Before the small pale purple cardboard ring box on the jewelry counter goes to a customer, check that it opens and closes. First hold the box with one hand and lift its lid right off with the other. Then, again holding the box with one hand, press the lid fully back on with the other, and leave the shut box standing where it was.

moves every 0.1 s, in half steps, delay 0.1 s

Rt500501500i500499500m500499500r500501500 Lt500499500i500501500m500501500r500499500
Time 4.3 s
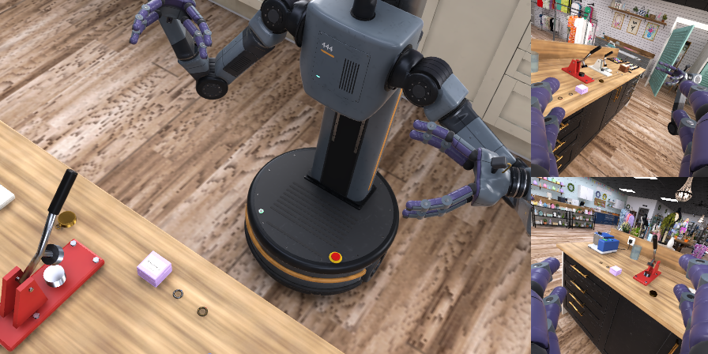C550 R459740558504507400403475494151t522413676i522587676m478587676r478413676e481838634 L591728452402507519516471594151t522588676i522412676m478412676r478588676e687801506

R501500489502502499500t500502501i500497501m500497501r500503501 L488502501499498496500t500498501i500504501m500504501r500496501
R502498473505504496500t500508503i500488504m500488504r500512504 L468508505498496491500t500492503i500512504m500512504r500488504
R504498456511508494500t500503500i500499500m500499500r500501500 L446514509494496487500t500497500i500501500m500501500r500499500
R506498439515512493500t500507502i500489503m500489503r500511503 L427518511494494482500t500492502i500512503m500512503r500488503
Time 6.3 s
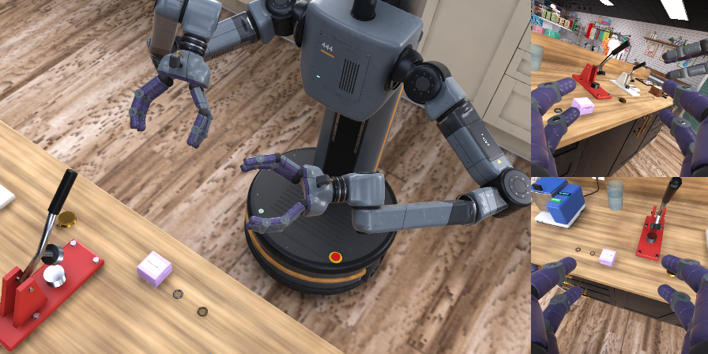C550 R463744485474561425405498531110t522434677i522563676m478563676r478437676e454787597 L511764461401494484488465593112t522565676i522434676m478434676r478566676e676798495

R502500486502502499500t500503499 L485508504501494502500t500497500e493482488
R500504484502502499500 L484512500501496502500e496470485
R500504484503502498500 L484506505t500497500i500507500m500507500r500493500
R502502486503502498500 L481500515500500503500t500499500i500501500m500501500r500499500
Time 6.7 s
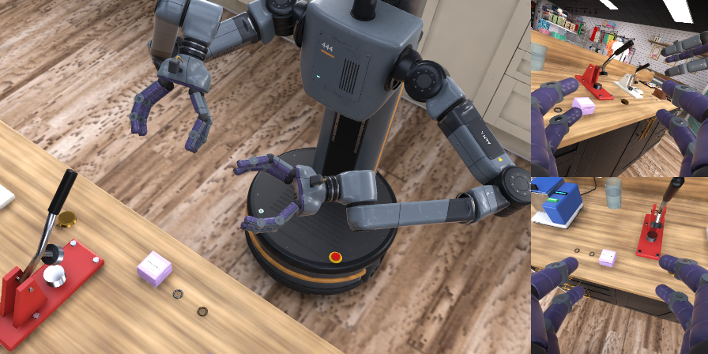C550 R463745482473563427406499533105t522438676i522561676m478561676r478439676e455785594 L507767461402493481484465592107t522563676i522437676m478437676r478563676e675793492

R501502489502502499500r500499500 L486506508500496503500t500497500i500505500m500505500r500495500
R500502487503502500500 L489516493502492499500t500500501i500497500m500497500r500503500e500444484
R500502484504502499500 L490512490502490499500t500500501e493466488
R502502486503502498500e501486492 L487518493502490499500t500501500e489478489
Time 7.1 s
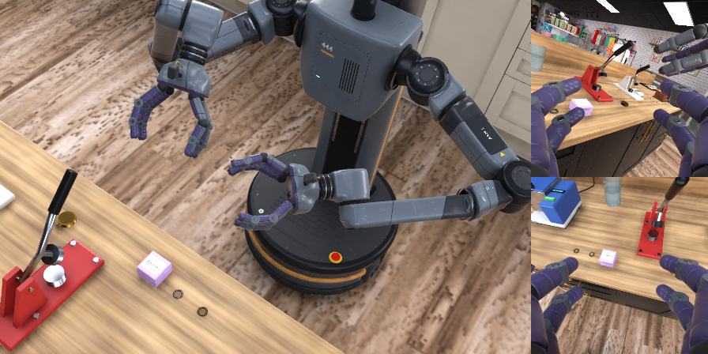C550 R464746479473565429406499535105t522438676i522562676m478562676r478438676e456784591 L504768462403491478483464592102t522562676i522440676m478440676r478560676e674784489

R501504482503504498500t500502500i500498500m500498500r500502500e501482492 L480518498500490500500t500498500i500502500m500502500r500498500e482486486
R498508466508508497500t500506500i500492500m500492500r500508500e507472479 L467522503499486498500t500494499i500508500m500508500r500492500e464488477
R500514449511508494500t500501500i500498500m500498500r500502500e509456470 L456532502499480496500t500498500i500501500m500501500r500499500e446490471
R500516442512510493500t500506500i500491500m500491500r500509500e516456462 L449540500497474492500t500493500i500507500m500507500r500493500e434496468
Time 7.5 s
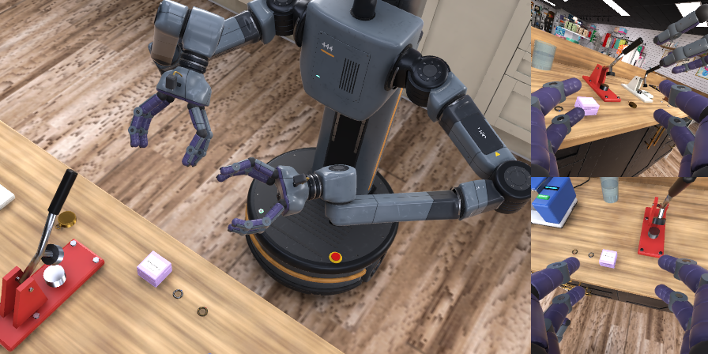C550 R464747473472569434408500539098t522441676i522558676m478558676r478442676e457779587 L499772461405492469473465590097t522559676i522443676m478443676r478558676e669780485

R498522433514512492500t500499500i500497500m500497500r500503500 L444542501496470488500t500499500i500504500m500504500r500496500
R498530423517514489500t500507500i500487500m500487500r500512500e540454438 L442544500495468484500t500494500i500513500m500513500r500487500
R497536418517516489500t500501500i500499500m500499500r500501500e546452436 L445542498492466481500t500500499i500501500m500501500r500499500
R495540420518516491500t500504500i500498500m500498500r500502500 L448538495491468482500t500497500i500506500m500506500r500494500
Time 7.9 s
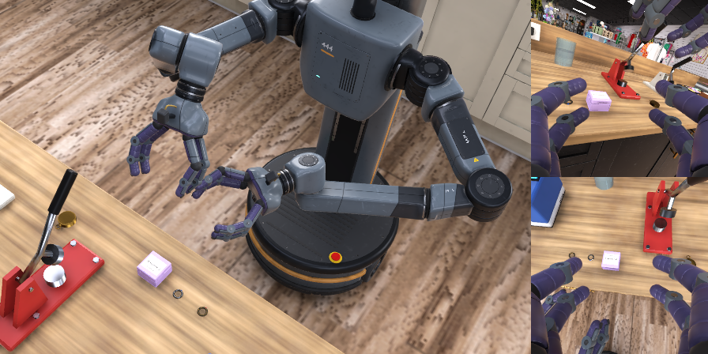C550 R463753457472579446412501548087t522444676i522550676m478550676r478449676e463769576 L487782460414500449451472583085t522555676i522450676m478450676r478550676e652780478

R494548428518514491500t500503500i500502500m500502500e553448448 L453534492491470482500t500488499i500515498m500515498r500485498
R492550435514514492500t500504500i500491500m500491500r500509500 L456530489489470480500t500496501i500501500m500501500r500499500
R488552446508510494500i500499500m500499500r500501500 L460524488491472482500t500497500i500501500m500501500r500499500e408486496
R491554456503504498500t500504500i500494500m500494500r500506500 L464520487492476483500t500503501i500491501m500491501r500509501e415466499
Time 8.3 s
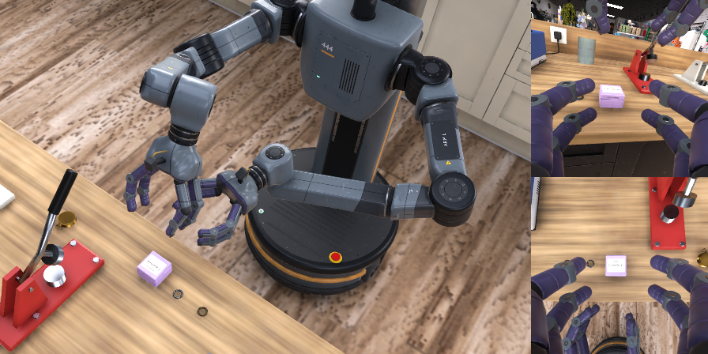C550 R462764442472588461418500557080t522448676i522547676m478547676r478452676e476757563 L477790456428506431431487571071t522547676i522457676m478457676r478543676e630781475

R490548467t500502500i500504500m500504500r500497500 L472514487493480485500t500501500i500495500m500495500r500505500e427462501
R491540479t500501500i500503500m500503500 L479508489496484488500t500501500e444464503
R493530488 L486504488497488492500e460470504
R495522491 L491502492498492494500e470478504
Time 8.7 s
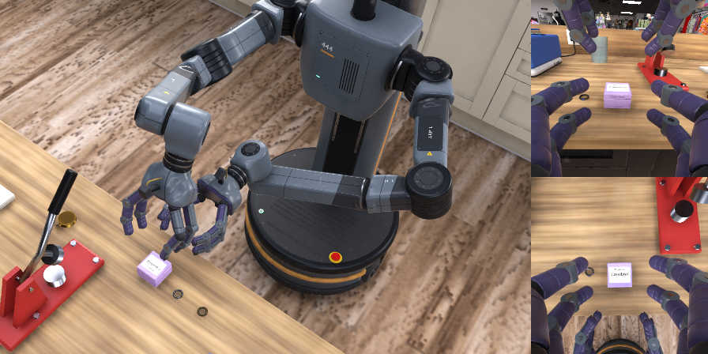C550 R460775436472588462419500558079t522451676i522549676m478549676r478452676e481758559 L472793453439509421421498561080t522549676i522451676m478451676r478550676e615773475

R498512494 L496500495499496496500
hold
R501498502
hold
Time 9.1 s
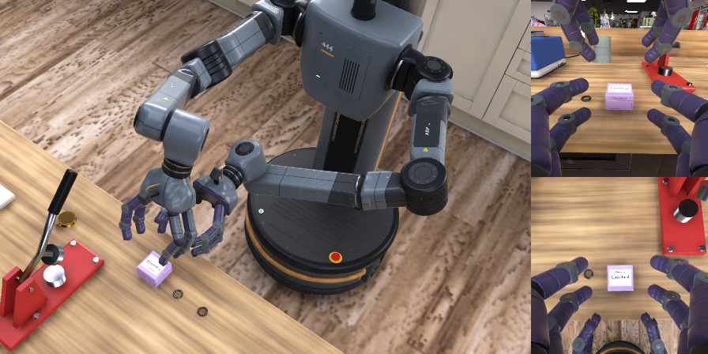C550 R459777435472588461419500558080t522450676i522549676m478549676r478451676e481759559 L471793452442510419419500559080t522550676i522450676m478450676r478550676e611770475

hold
hold
L493508491
R500500500 L484516480t500497500i500503500m500503500r500497500
R494502492 L475520469t500496500i500506500m500506500r500494500
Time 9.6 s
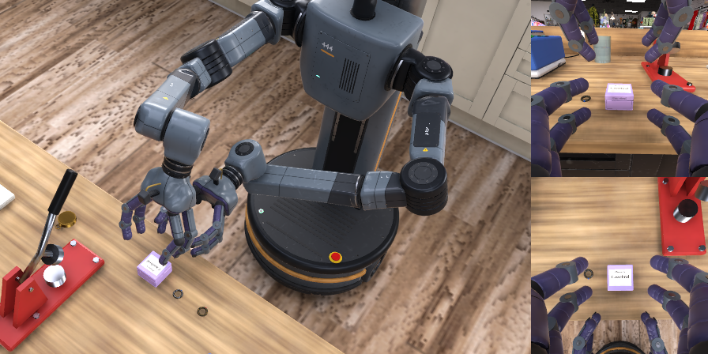C550 R459777435472588461419500558080t522450676i522549676m478549676r478451676e481759559 L471793451442510419419500559080t522550676i522450676m478450676r478550676e611770475

R489506486 L472520461500498500500t500497500i500503500m500503500r500497500
R489514486 L474514464t500497500i500504500m500504500r500496500
R489526486500500500500 L479508471t500492499i500510499m500510499r500490499
R491532489 L483502478t500493500i500508500m500508500r500492500
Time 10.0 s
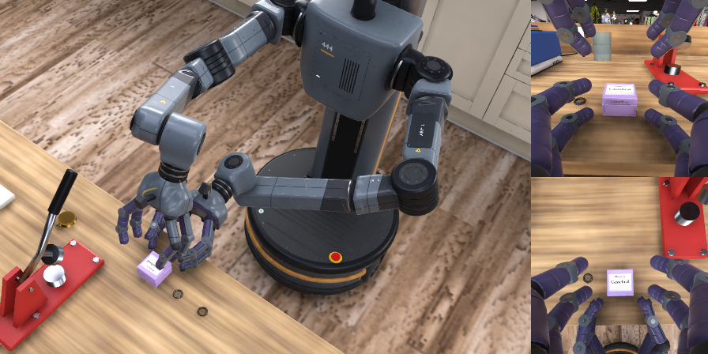C550 R457778433473588461419500558080t522450676i522549676m478549676r478451676e483758558 L465798443443510419418500558073t522546676i522454676m478454676r478546676e606772476

R495534494500500500500 L488500484t500488500i500512500m500512500r500488500
R498530497 Lt500489500i500511500m500511500r500489500
R499524498500500500500 L500500500t500488500i500512500m500512500r500488500
R500516500 Lt500499499i500502499m500504499r500497499
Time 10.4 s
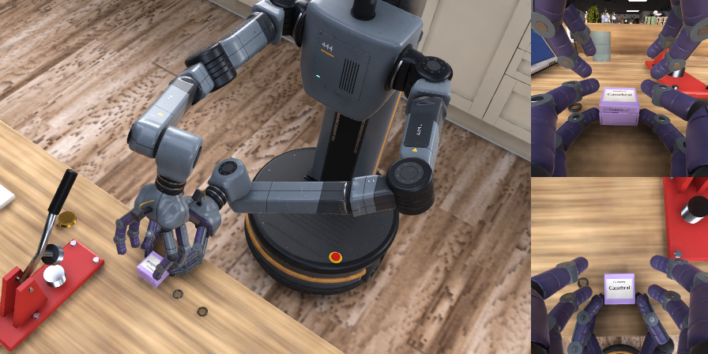C550 R456786431473588462419500558080t522450676i522549676m478549676r478451676e484760557 L462798439443510419418500558048t522534676i522466676m478464676r478535676e604773477

R500512500 Lt500497498i500506498m500511497r500489497
R500506500 Lt500493497i500512495m500519494r500481494
Lt500489497i500516495m500522493r500477493
Lt500492498
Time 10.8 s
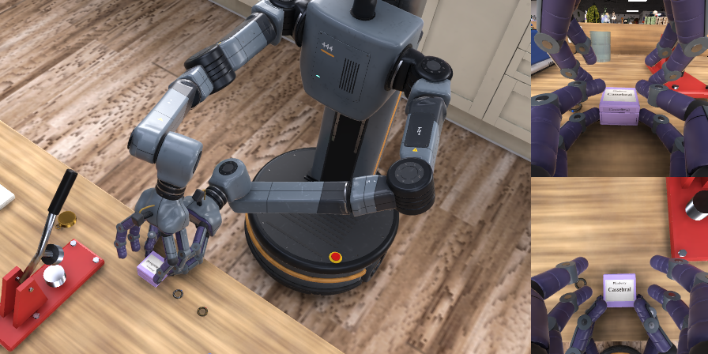C550 R456789431473588462419500558080t522450676i522549676m478549676r478451676e483762557 L462798439442510419418500558033t522528674i522475674m478466676r478535676e605773477

Li500505499
Lm500521494
hold
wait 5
R501512502t500503500i500498500m500498500r500502500
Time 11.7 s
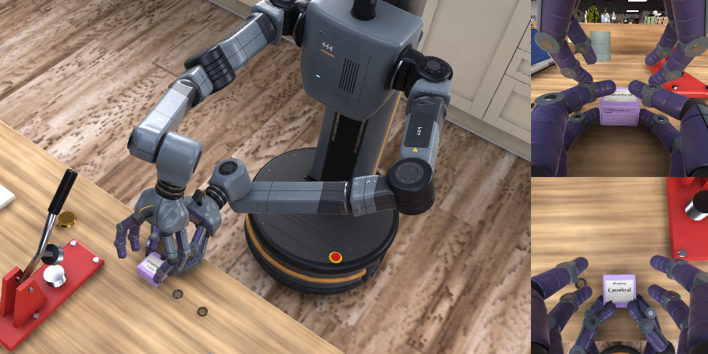C550 R456789431473588462419500558080t522450676i522549676m478549676r478451676e483762557 L462798439442510419418500558015t522520672i522486671m478466675r478534676e605773477

R502524503t500504500i500494500m500494500r500506500
R501530502t500503500i500497500m500497500r500503500
R500528500t500504500i500495500m500495500r500505500
R500520500t500510499i500487498m500487498r500513498
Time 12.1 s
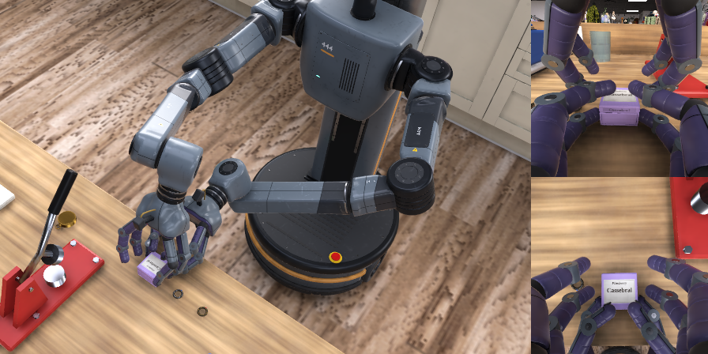C550 R456793431473588462419500558073t522454676i522546676m478546676r478454676e482765558 L462798439442510419418500558015t522520672i522486671m478466675r478534676e605773477

R500510500t500507500i500493500m500493500r500508500
R500504500t500512500i500488500m500488500r500512500
Rt500511501i500490501m500490501r500511501
Rt500512500i500489500m500489500r500499500
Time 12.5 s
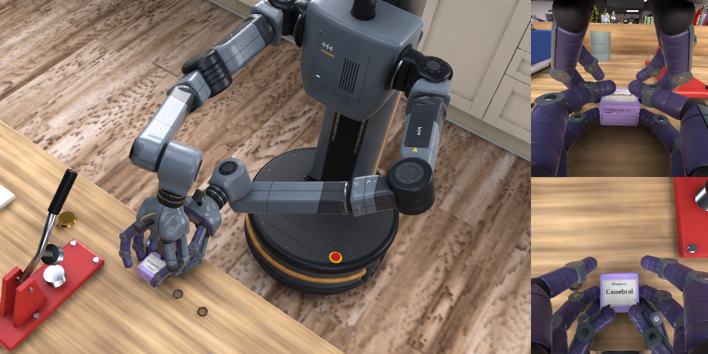C550 R456796431473588462419500558055t522462676i522537676m478537676r478463676e481766558 L462798439442510419418500558015t522520672i522486671m478466675r478534676e605773477

Rt500501499i500497499m500495499r500505499
R500502500t500504498i500491497m500486496r500515496
Rt500509496i500484494m500478493r500526493
Rt500512496i500482494m500476492r500527492
